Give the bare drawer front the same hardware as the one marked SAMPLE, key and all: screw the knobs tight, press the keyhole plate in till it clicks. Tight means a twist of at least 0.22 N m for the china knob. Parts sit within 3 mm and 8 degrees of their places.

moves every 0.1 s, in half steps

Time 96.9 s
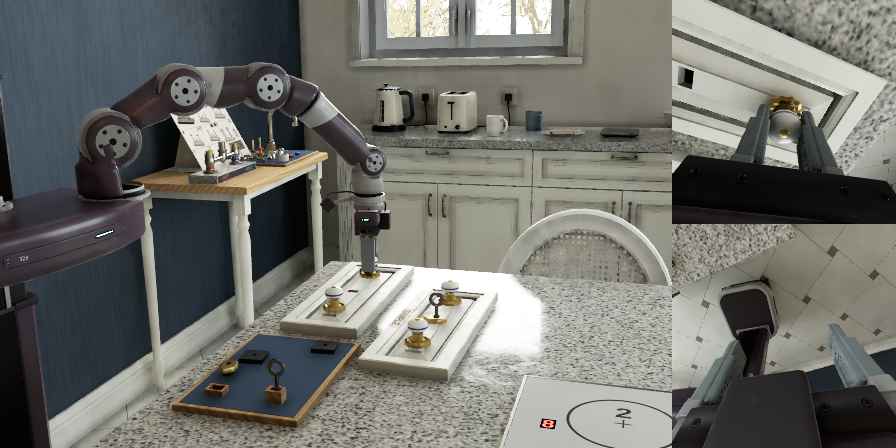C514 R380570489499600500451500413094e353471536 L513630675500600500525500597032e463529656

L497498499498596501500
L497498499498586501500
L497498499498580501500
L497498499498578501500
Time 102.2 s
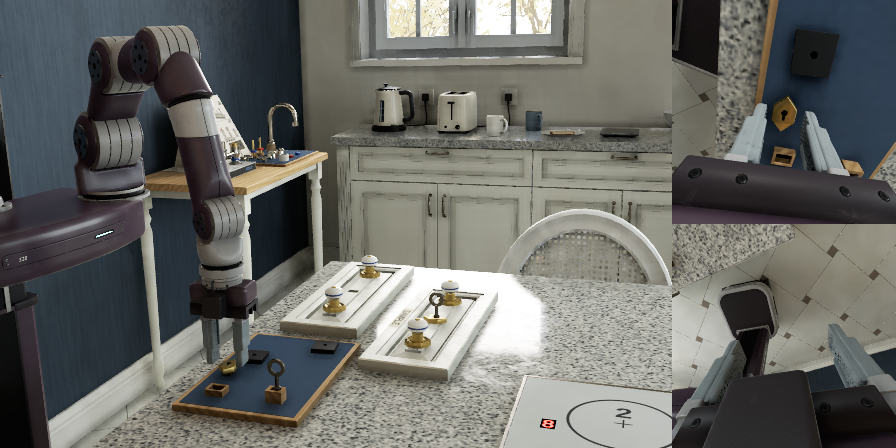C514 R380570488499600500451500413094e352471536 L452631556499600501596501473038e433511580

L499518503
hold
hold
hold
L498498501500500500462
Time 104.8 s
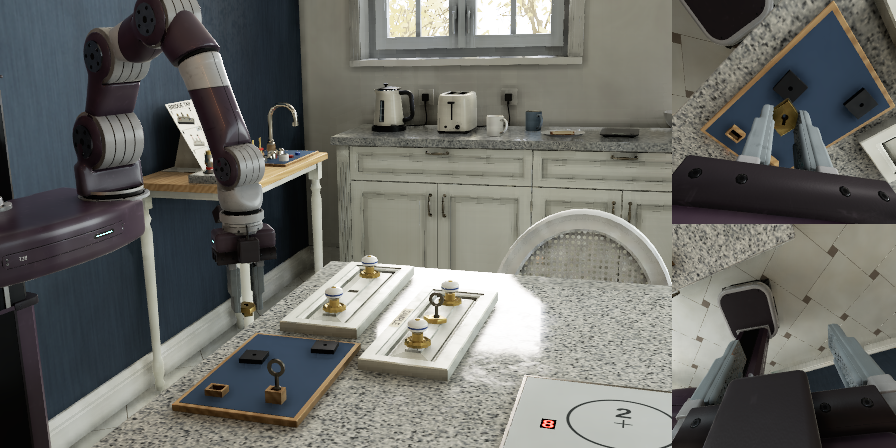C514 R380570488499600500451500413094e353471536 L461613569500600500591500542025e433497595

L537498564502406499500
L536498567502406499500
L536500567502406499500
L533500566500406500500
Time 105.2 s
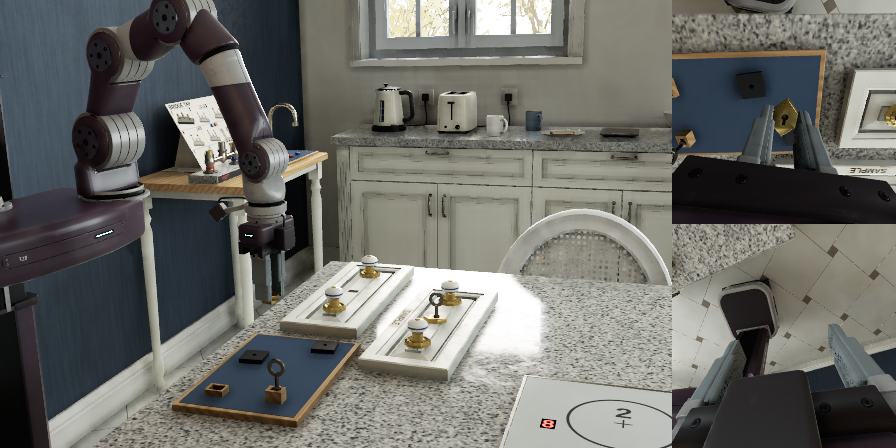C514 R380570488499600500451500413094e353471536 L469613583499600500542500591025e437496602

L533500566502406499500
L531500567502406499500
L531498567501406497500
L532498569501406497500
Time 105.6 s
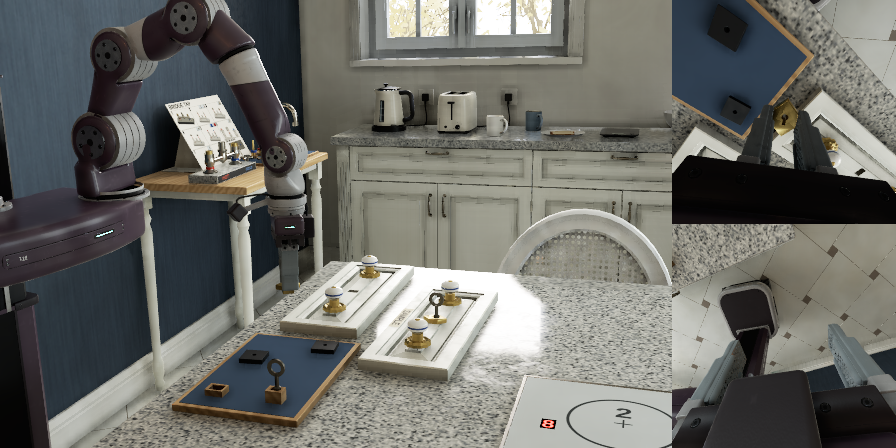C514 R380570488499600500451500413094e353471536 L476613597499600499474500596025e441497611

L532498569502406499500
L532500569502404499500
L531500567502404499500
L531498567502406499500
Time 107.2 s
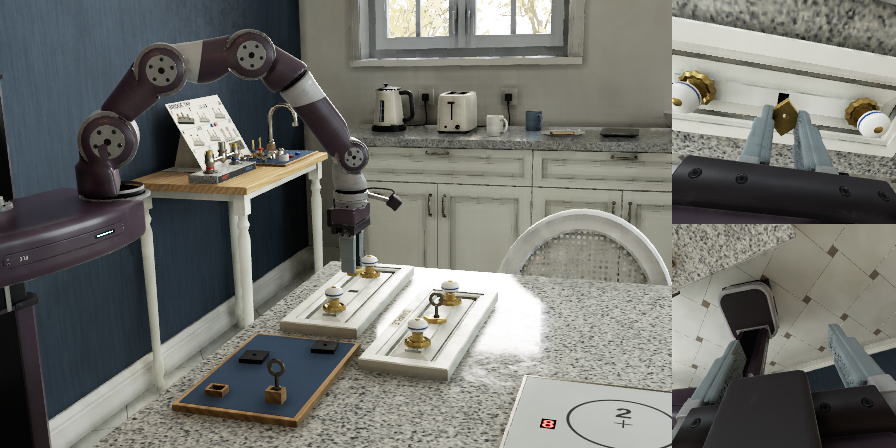C514 R380570489499600500451500413094e352471536 L504623649499600499465499406025e459514641

L498524501502498499500
hold
L497498499
hold
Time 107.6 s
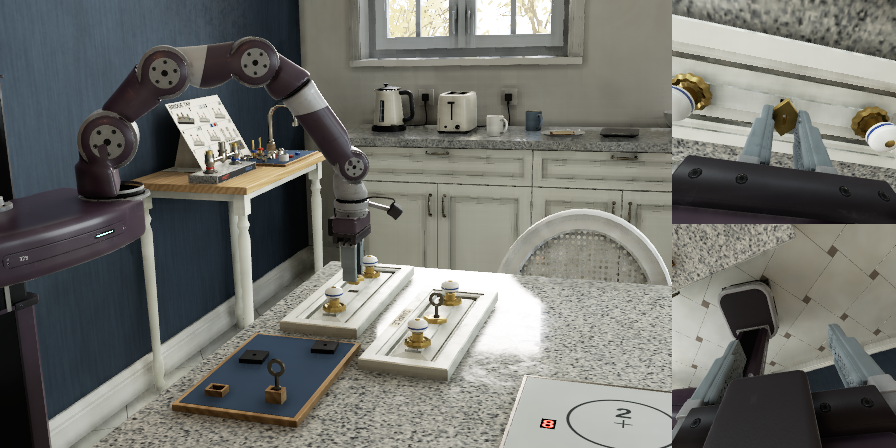C514 R380570489499600500451500413094e353471536 L504627650499600500467500406025e460517641

L497500499
L497510499
L496520500
L496522500
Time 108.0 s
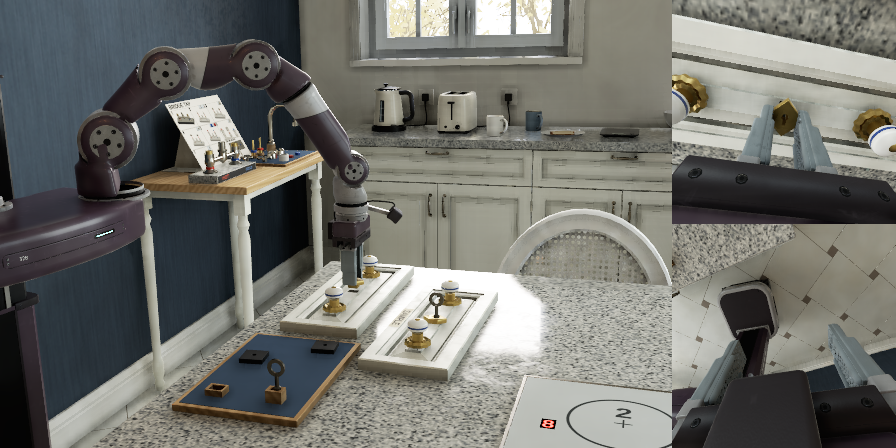C514 R380570489499600500451500413094e353471536 L504630650499600500467500406025e460519641

L497520499
L497516499
L497514499499500498500
L497510499
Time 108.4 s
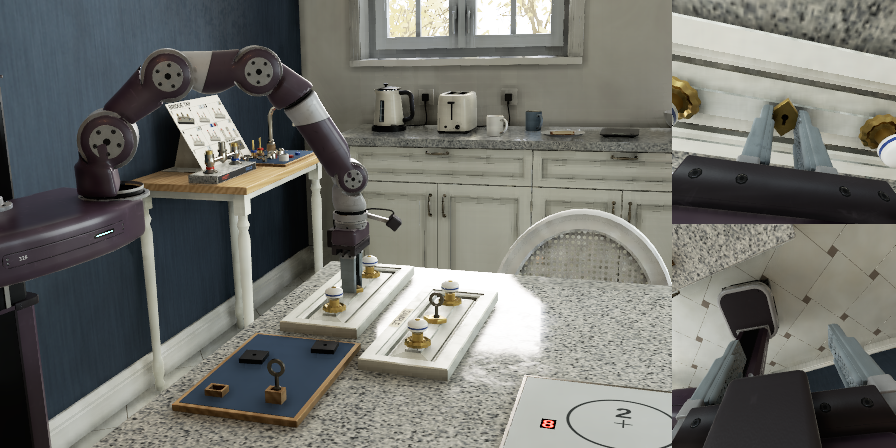C514 R380570489499600500451500413094e353471536 L503633650500600500467500406025e461521642

hold
hold
L499502498
L499496498
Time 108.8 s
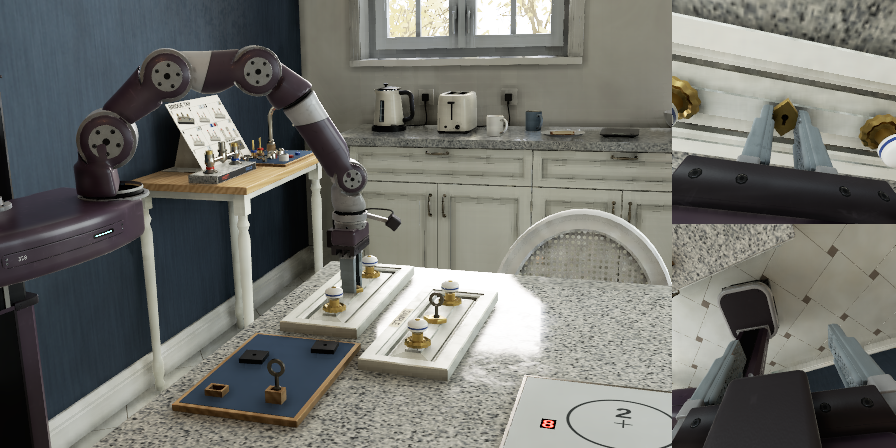C514 R380570489499600500451500413094e353471536 L503633650500600500467500406025e461521642

hold
hold
hold
L499496498500500500515
L499496498500500500511
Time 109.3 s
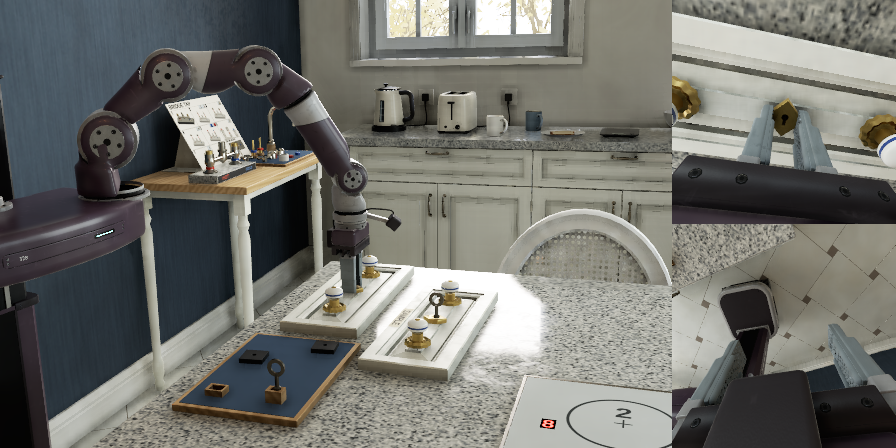C514 R380570489499600500451500413094e352471536 L503633650500600500467500406026e461521642

hold
hold
L496486502
L496464502
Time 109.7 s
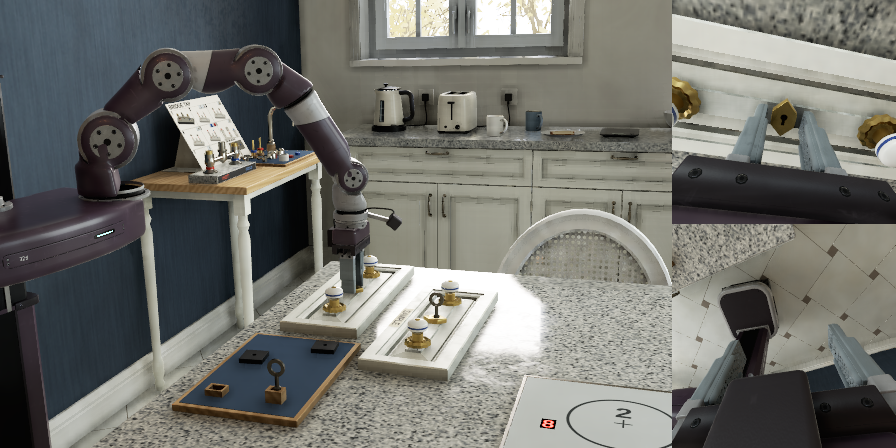C514 R380570489499600500451500413094e353471536 L504632650500600500467500406036e461520642

L495440489499508498490
L492422470496522496500
L488428441492542488500
L482452406487566479500
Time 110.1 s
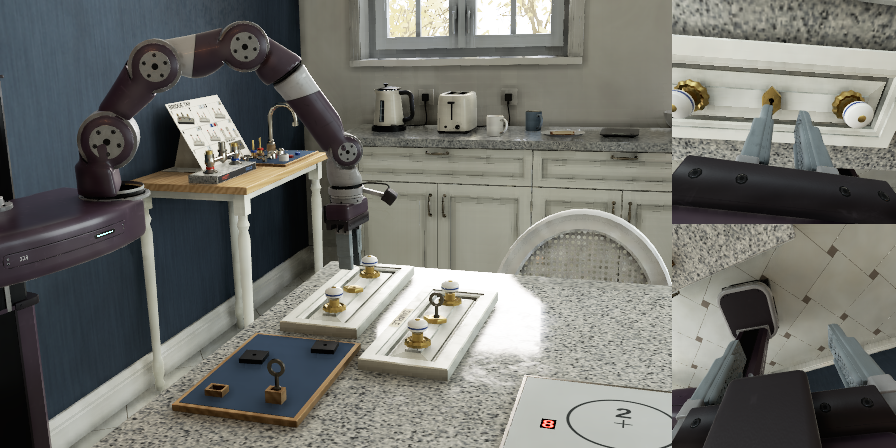C514 R380570489499600500451500413094e353471536 L503620645503600498457500410026e455508638

L478476384489582474500
Re500498500 L476488376492588470500e455480451
L473492375496592470500
L473492375501592470500
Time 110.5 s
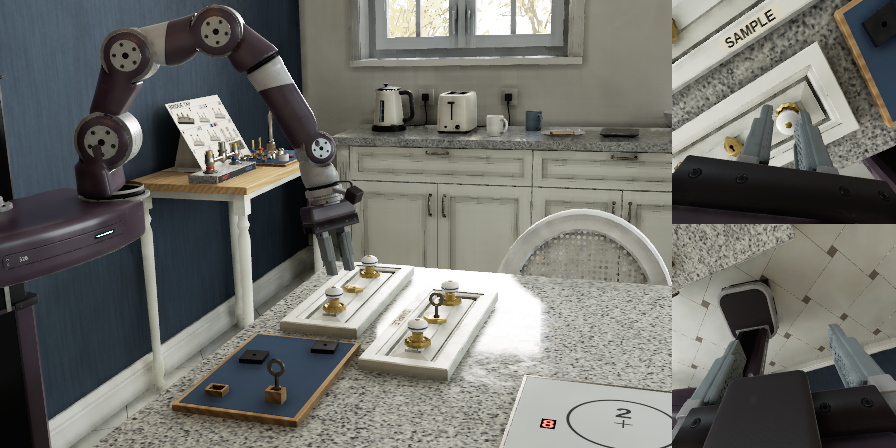C514 R380570489499600500451500413094e353471536 L498615618519597485410512458026e446502627

L471492376507592474500
L470494374513592478500
L469494375516592479500
L469494375517592480500
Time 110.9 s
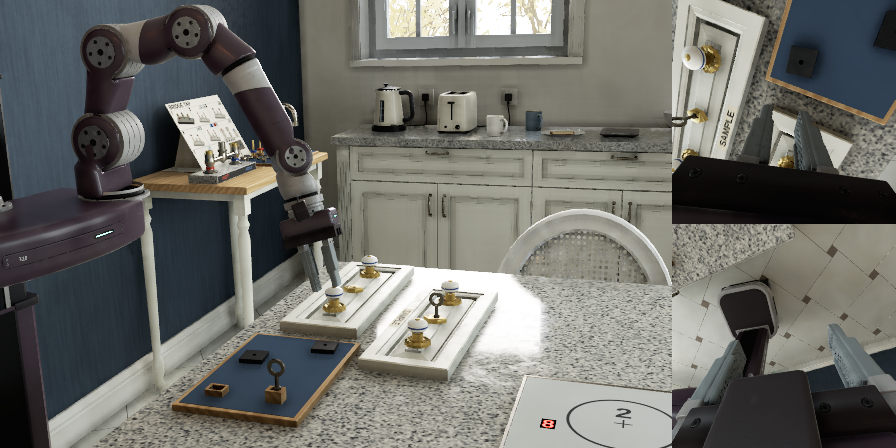C514 R380570489499600500451500413094e353471536 L492614591524595480408529525026e439503615

L469494375519592484500
L468496377522592487500
L468496377524590490500
L466494378528590497500e494520425
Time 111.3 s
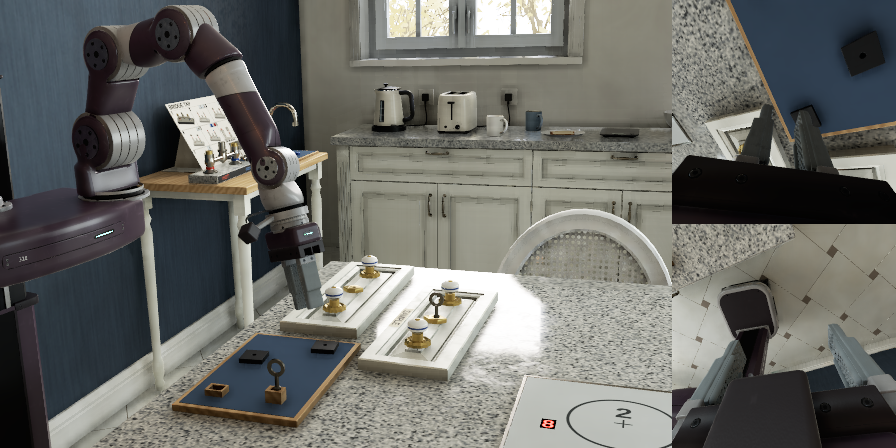C514 R380570488499600500451500413094e353471536 L485613565520596481448527581026e437503600

L466496383529588504500e497530423
L466496387529586508500e503540420
L469496399526578512500e505546426
L473498415520566513500e505548435
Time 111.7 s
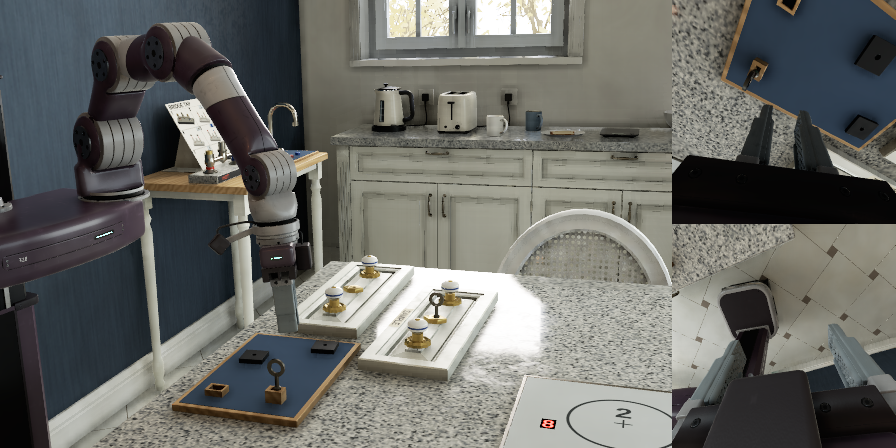C514 R380570488499600500451500413094e352471536 L478613540506600494506506600026e437511583

L480506438513548512500e506546450
L487518464506528508500e508540467
Re502498499 L493522486502514504500e504530485
hold
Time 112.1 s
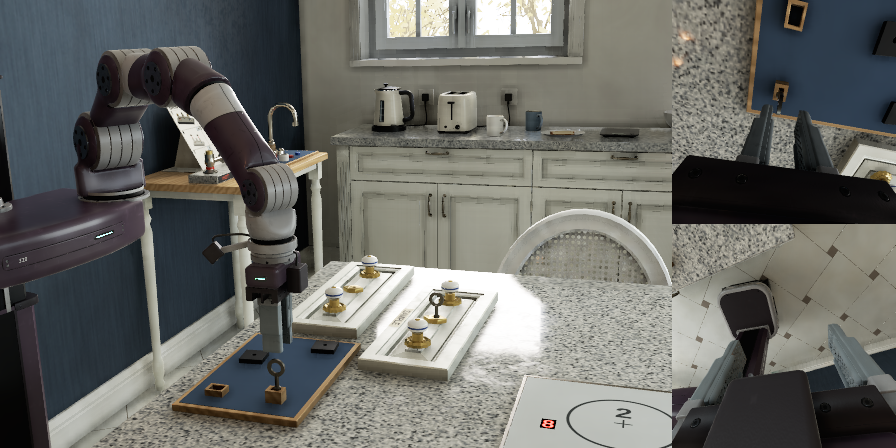C514 R380570488499600500451500413094e352471536 L475616531500600500531500595026e438520576

hold
hold
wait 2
L499500503
L500500504
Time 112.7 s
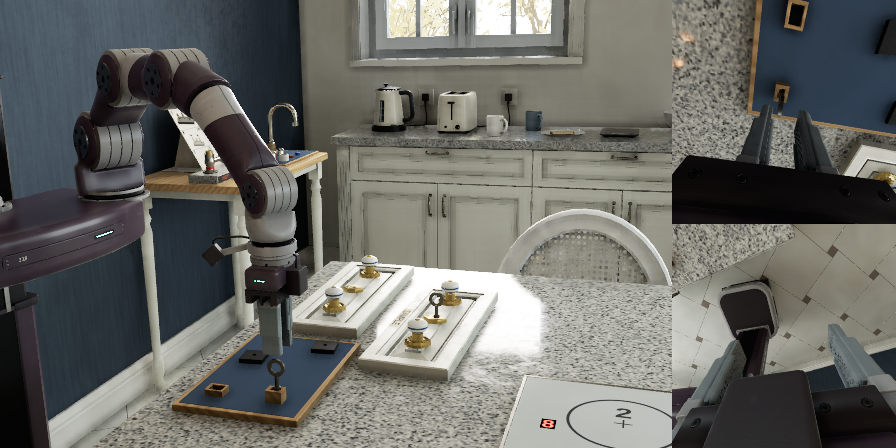C514 R380570488499600500451500413094e353471536 L475616531500600500531500595026e438520576

hold
hold
hold
L497510499
L494524496
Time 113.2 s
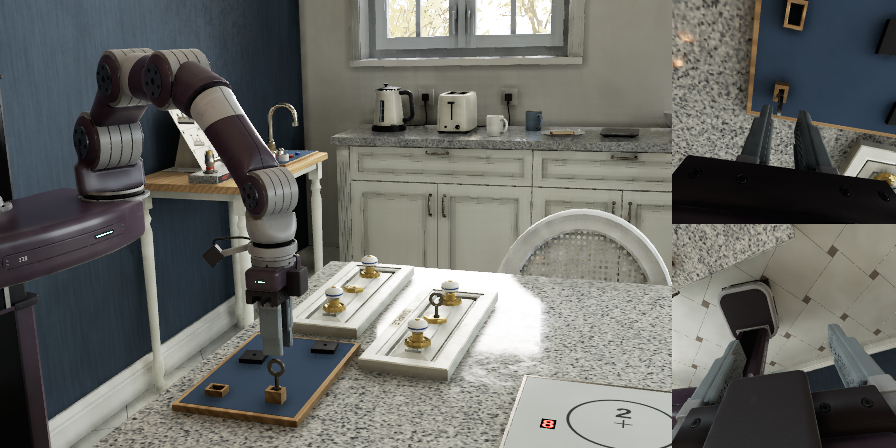C514 R380570488499600500451500413094e353471536 L475616531500600500531500595026e438521575

L494534496
L496534497
L498530501
L499520503
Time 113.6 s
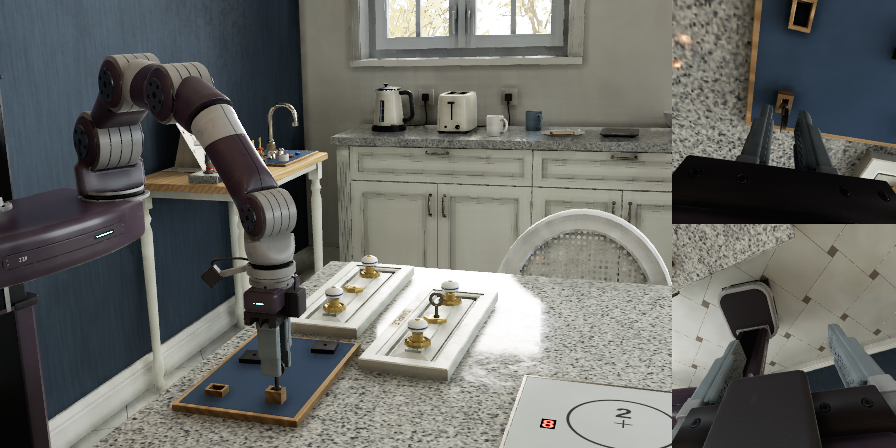C514 R380570488499600500451500413094e353471536 L474624530500600500531500595026e439526574

L499510503
hold
hold
L499498503500500500474
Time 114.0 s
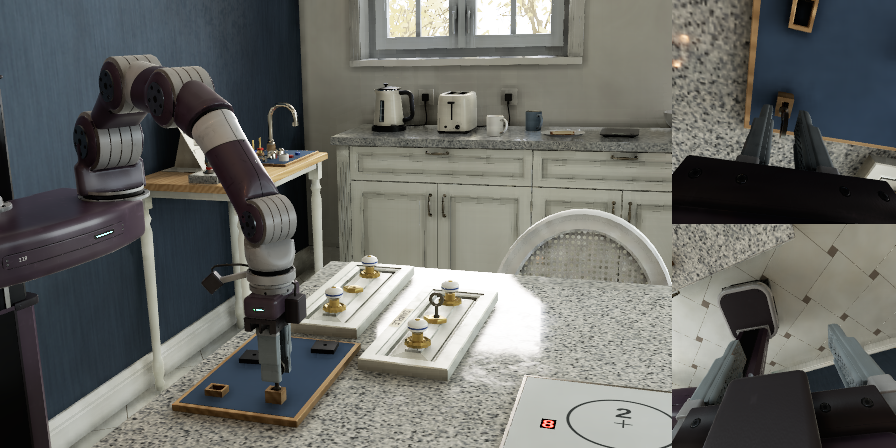C514 R380570488499600500451500413094e352471536 L474626530500600500531500595026e439527573

hold
hold
hold
L498496501
L498482501
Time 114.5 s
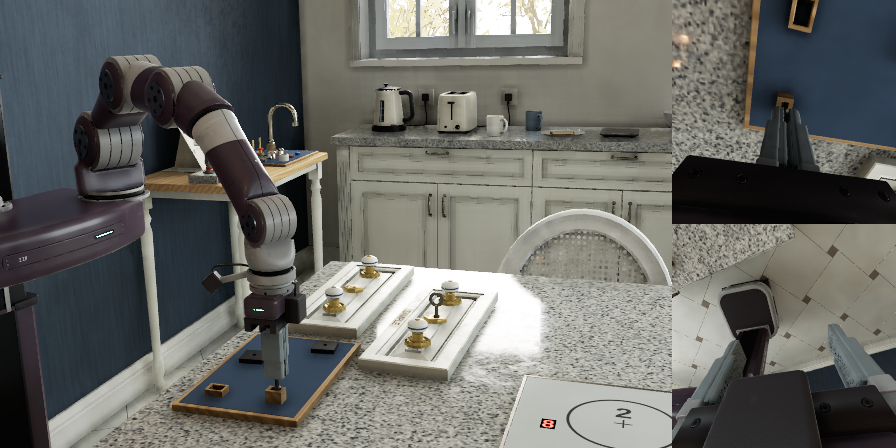C514 R380570488499600500451500413094e353471536 L474626530500600500531500595004e439527573

L499468503
L499462503
L499468503
L499480503
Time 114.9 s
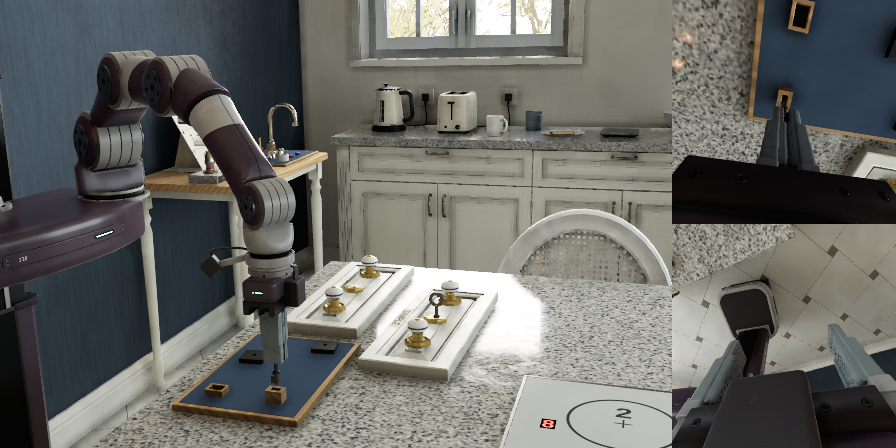C514 R380570488499600500451500413094e353471536 L474619530500600500531500595004e438522574

L499492503
hold
hold
L500476504
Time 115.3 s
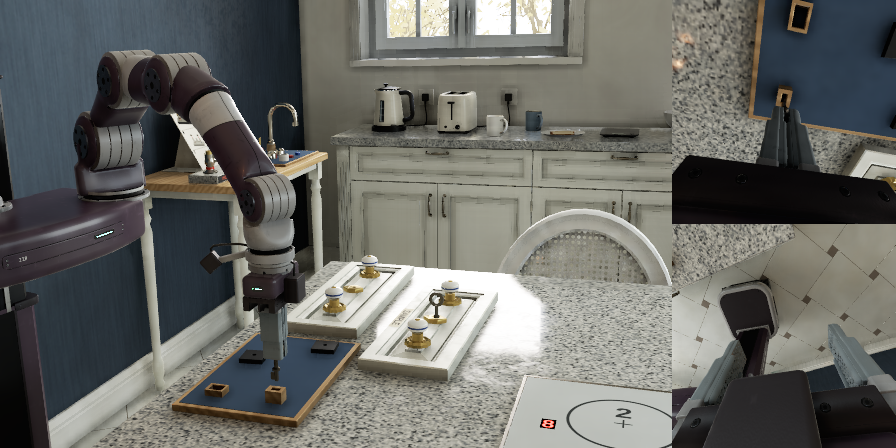C514 R380570488499600500451500413094e353471536 L474618530499600500531500595004e438521575

L502454513
Re500500500 L508444538500502500500e499446525
L515446571
L522464598501504502500
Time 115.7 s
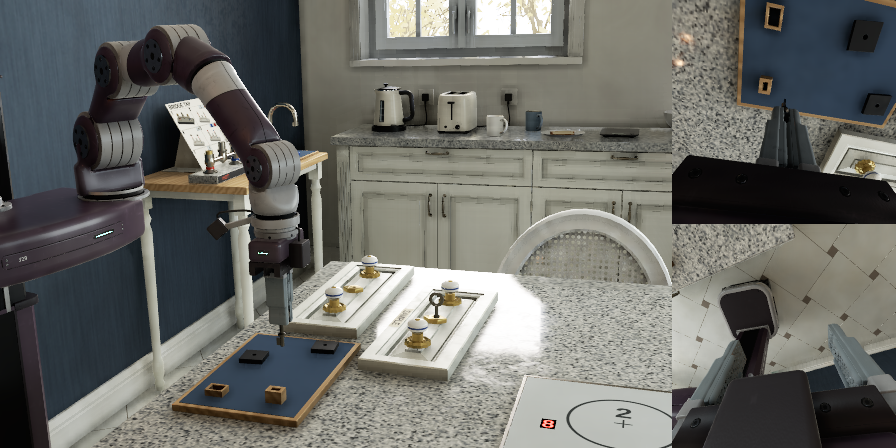C514 R380570488499600500451500413094e352471536 L477607540500600499532501595004e438511581

L527486616503504501500
L530498622503504501500
L530500622
L529500624502502499500
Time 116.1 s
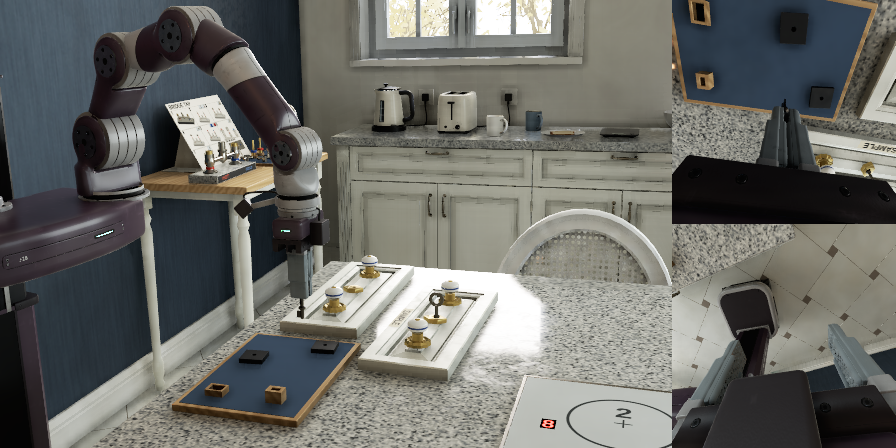C514 R380570488499600500451500413094e353471536 L483607566500600500534501594004e440504594

L529498624
L528498623
L528500623503498501500
L529500624
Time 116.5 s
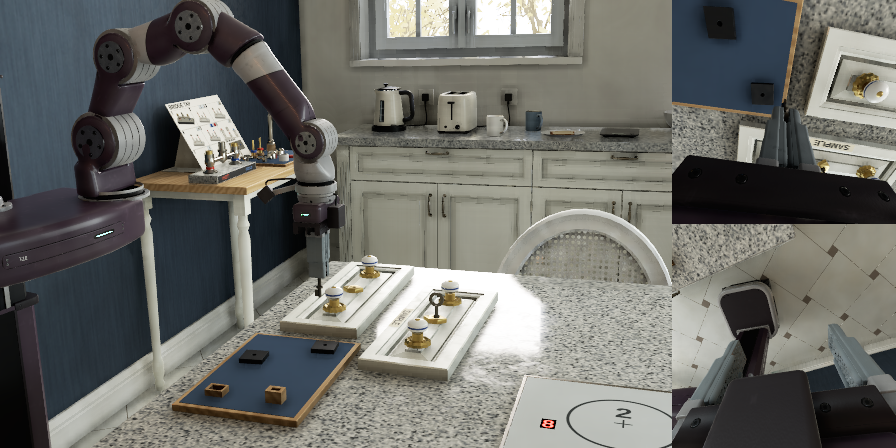C514 R380570488499600500451500413094e353471536 L489607589500600499534501594004e443500608

L531498623
L531498623502498499500
L528500623
L528500623
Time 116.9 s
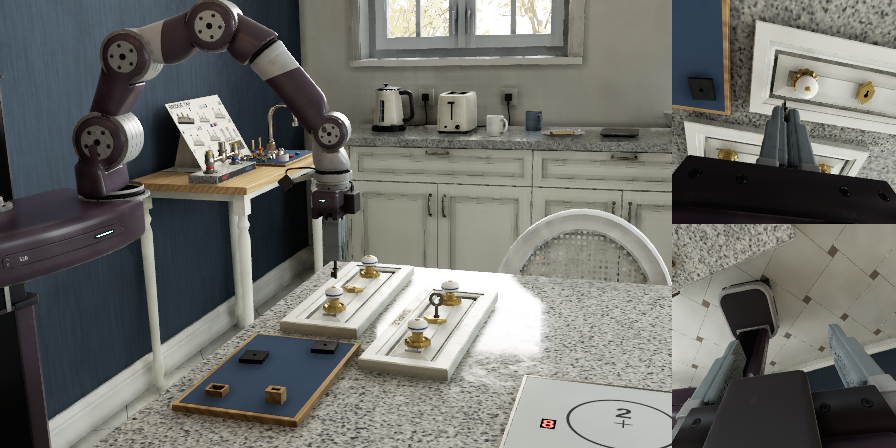C514 R380570489499600500451500413094e353471536 L497607618500600499533501594004e447500621

L528498623
L528502623
L527508616
L522534594
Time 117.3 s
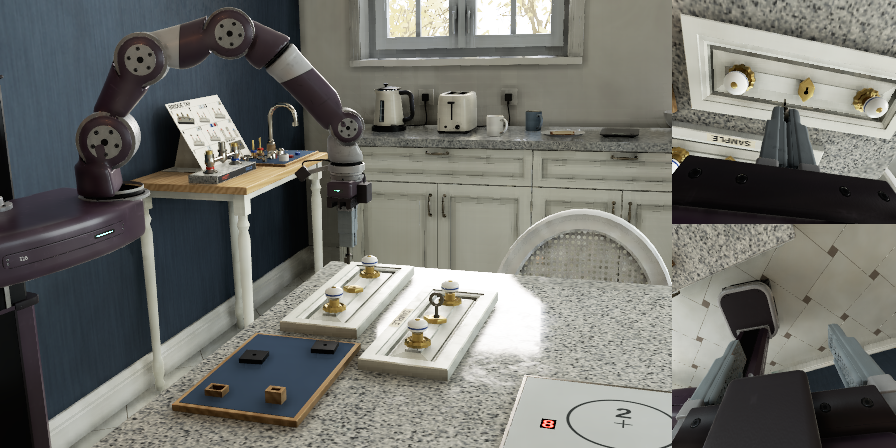C514 R380570489499600500451500413094e353471536 L503608643500600499533501594004e451504635

L516556568502500499500
L510558538
L503544514
L498524501
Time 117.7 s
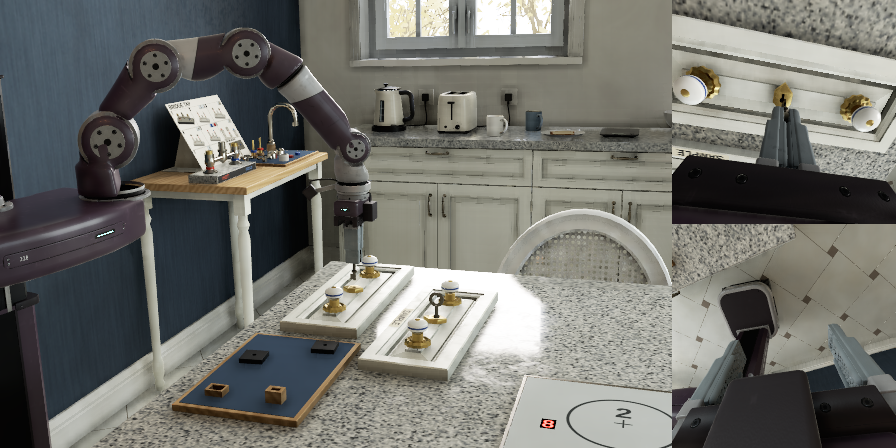C514 R380570489499600500451500413094e353471536 L505620650500600500533500594004e456513640

hold
L497498499
hold
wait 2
L497498499
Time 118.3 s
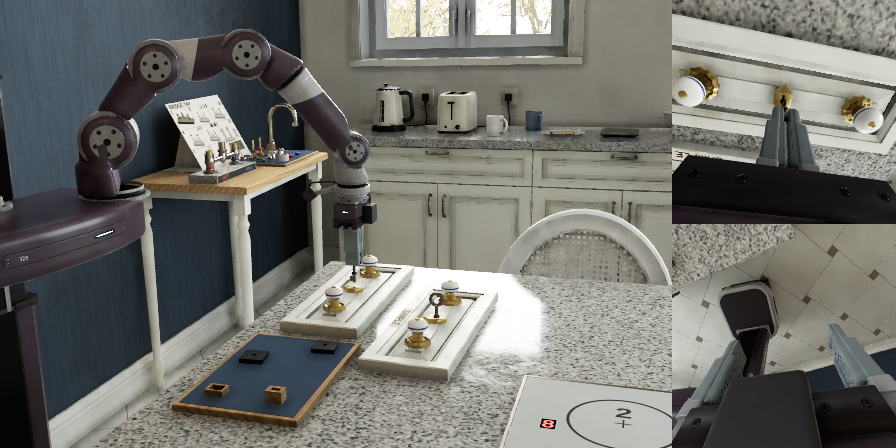C514 R380570489499600500451500413094e353471536 L505620649500600500533500594004e456513640

hold
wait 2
L499506498
L500516496
L498518496
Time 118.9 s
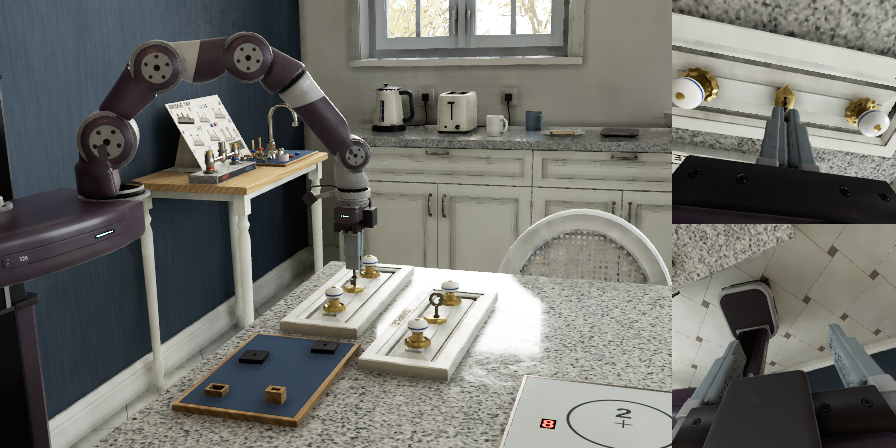C514 R380570489499600500451500413094e353471536 L505622649500600500533500594004e457515640

L499514498
L497510499
hold
hold
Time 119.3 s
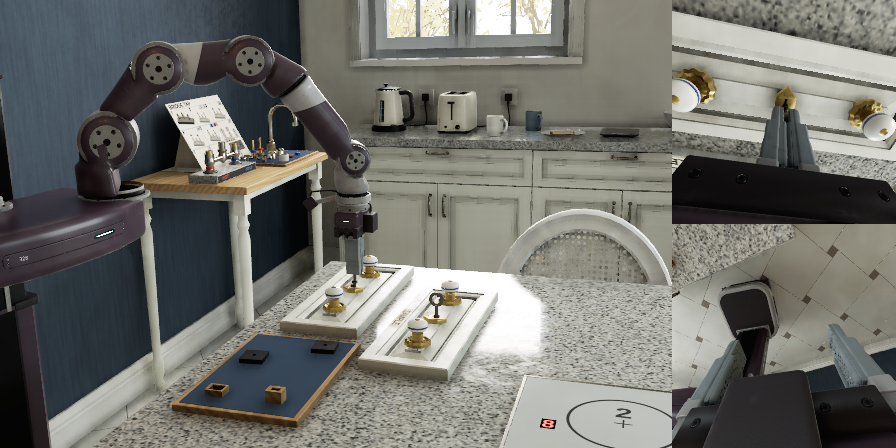C514 R380570489499600500451500413094e353471536 L505624649500600500533500594004e458516640

hold
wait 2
L498508501
L498518501
L498514501
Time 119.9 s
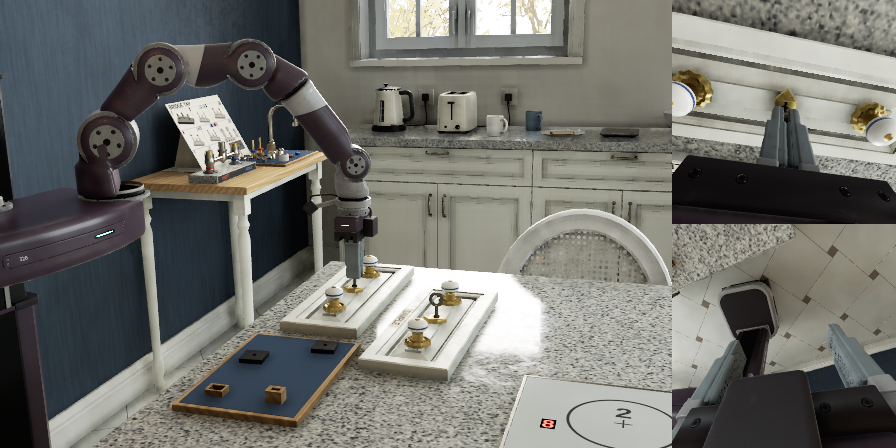C514 R380570489499600500451500413094e353471536 L505627649500600500533500594004e458518640

hold
hold
L497502499500500500516
hold
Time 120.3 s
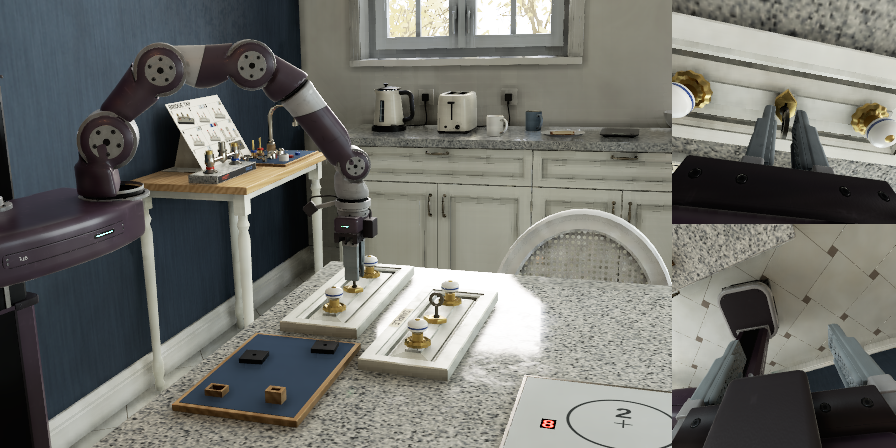C514 R380570489499600500451500413094e353471536 L505627649500600500533500594020e459518641

hold
hold
L497486499
L497466499
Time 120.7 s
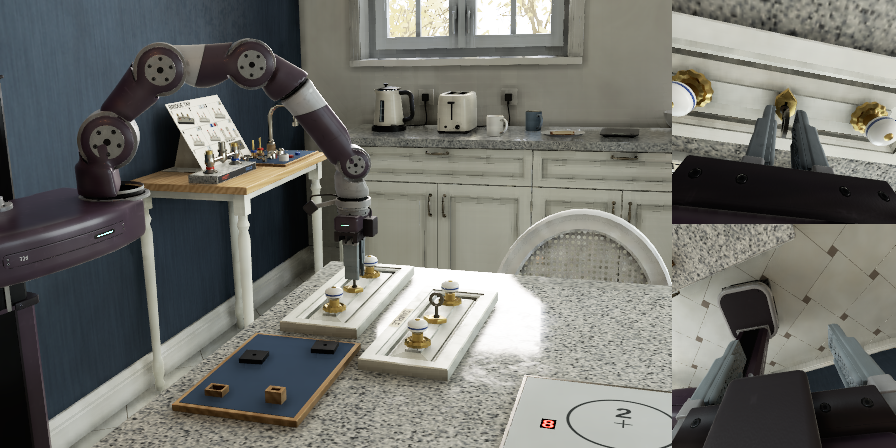C514 R380570489499600500451500413094e353471536 L505626649500600500533500594020e458518640

L496444500
L491428500501500497500
L479420497502500490500
L461422493503500483500
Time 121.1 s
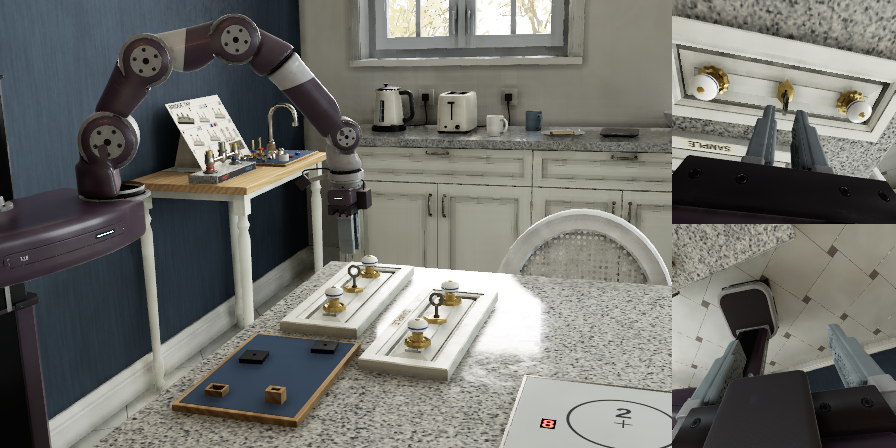C514 R380570489499600500451500413094e353471536 L502611648506600501533497594020e452506639

L447432488503500479500
L445438488505500475500
L450450489504500478500
L461464493504500485500
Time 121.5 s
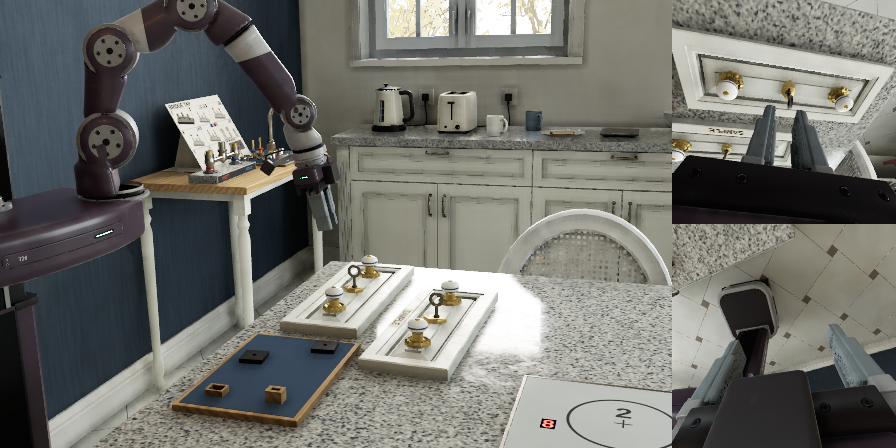C514 R380570489499600500451500413094e353471536 L491599646523597505532488594020e434492635

L476478496500500491500
hold
L497498499500500500500
hold
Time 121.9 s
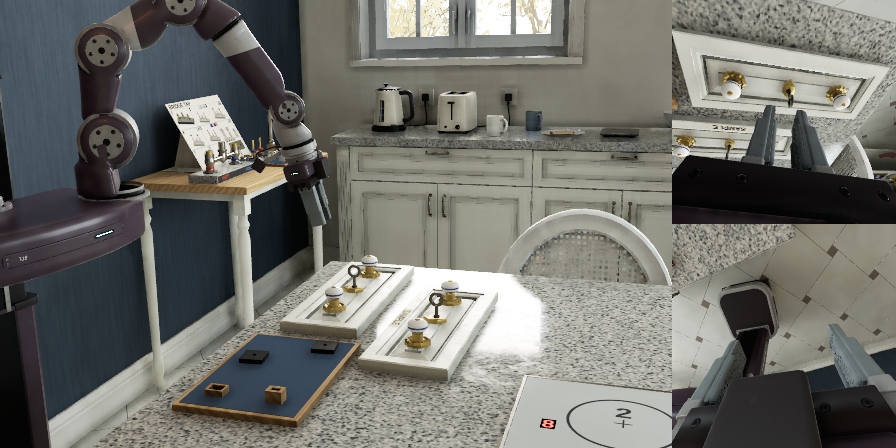C514 R380570489499600500451500413094e353471536 L490597646526597505531487594020e429489635

hold
hold
hold
hold
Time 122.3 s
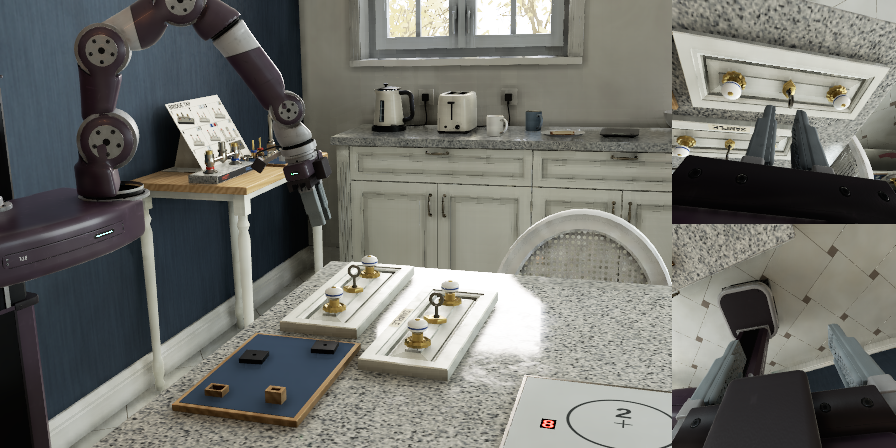C514 R380570489499600500451500413094e353471536 L489597646525597505531487594020e429489635

hold
hold
hold
hold
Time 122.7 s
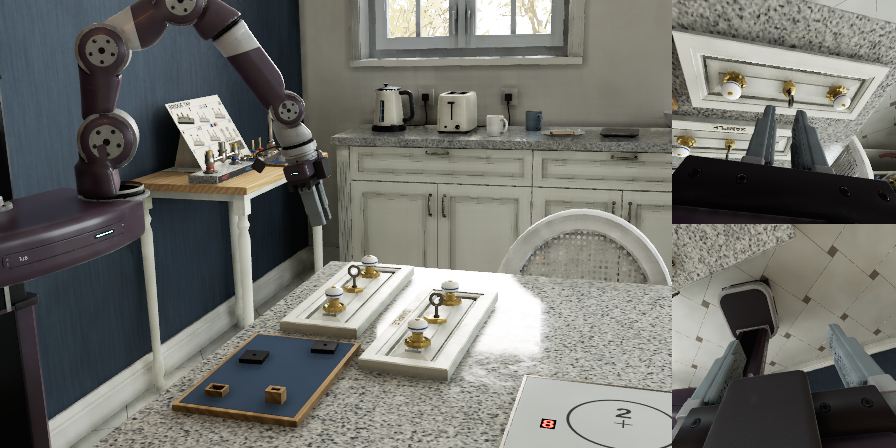C514 R380570489499600500451500413094e353471536 L490597646525597505531487594020e429489635

done
